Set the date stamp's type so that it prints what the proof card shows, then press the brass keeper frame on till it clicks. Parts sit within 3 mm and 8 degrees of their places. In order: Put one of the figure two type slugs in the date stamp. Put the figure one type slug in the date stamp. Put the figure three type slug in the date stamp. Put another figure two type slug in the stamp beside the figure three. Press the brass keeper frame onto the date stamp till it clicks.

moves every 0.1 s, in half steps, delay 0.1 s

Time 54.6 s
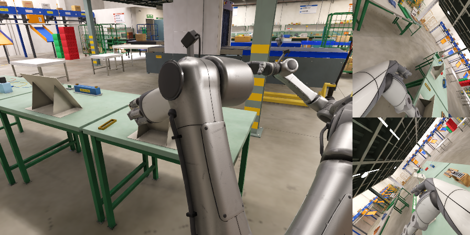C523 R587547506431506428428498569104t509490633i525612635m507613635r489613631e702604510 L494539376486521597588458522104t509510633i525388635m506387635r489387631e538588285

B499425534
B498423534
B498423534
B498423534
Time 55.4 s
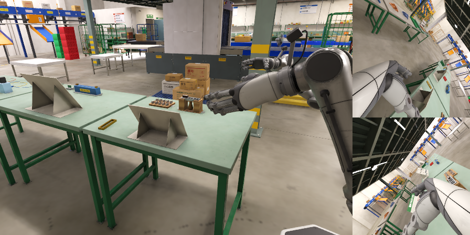C523 R605547539447506415415498553104t509490633i525612635m507613635r489613631e717604566 L541539393467521592582458539104t509510633i525388635m506387635r489387631e603588312

B498422534
B498423534
B498424534
B499424533
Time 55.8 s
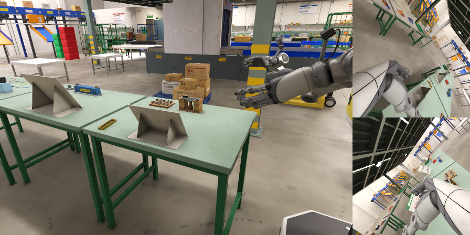C523 R613547557456506410410498544104t509490633i525612635m507613635r489613631e721604595 L564539405458521588577458547104t509510633i525388635m506387635r489387631e633588331

B499425533
B499426533
B498427532
B498429532
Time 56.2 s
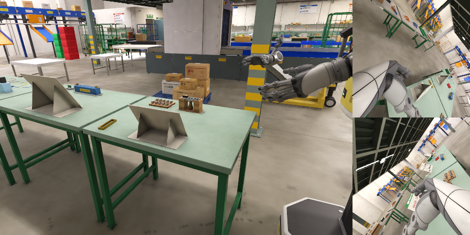C523 R617547574465506407406498535104t509490633i525612635m507613635r489613631e722604623 L583539418449521584572458555104t509510633i525388635m506387635r489387631e660588352

B498431531
B498432530
B498433529
B499435529
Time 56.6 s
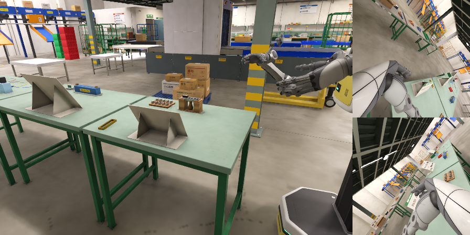C523 R621547591474506404404498526104t509490633i525612635m507613635r489613631e720604649 L601539432442521579567458561104t509510633i525388635m506387635r489387631e683588373

B499437528
B498439527
B498442526
B498444525
